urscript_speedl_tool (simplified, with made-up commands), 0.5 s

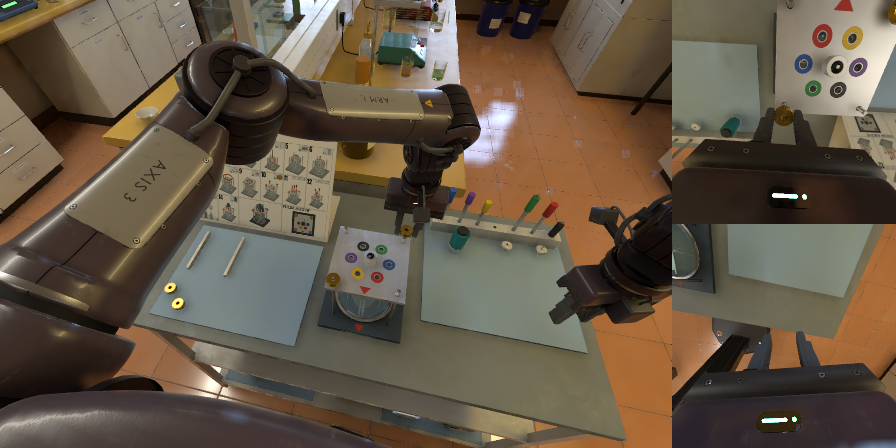R 375 479 200, 0 100 0, 100 0 7, 34. L 150 526 410, 0 100 0, -97 0 25, 27. Base. Camera 750, 0 78 63, 100 0 0

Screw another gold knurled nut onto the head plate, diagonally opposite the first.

right: speedl(in_tool([0.000, 0.000, 0.000, 0.00, 0.00, 0.00]), a=5)
right: rq_move(175)
left: speedl(in_tool([-0.001, 0.001, 0.015, 0.00, 0.00, 0.00]), a=5)
left: rq_move(253)
set_base([0.000, 0.000, 0.000])
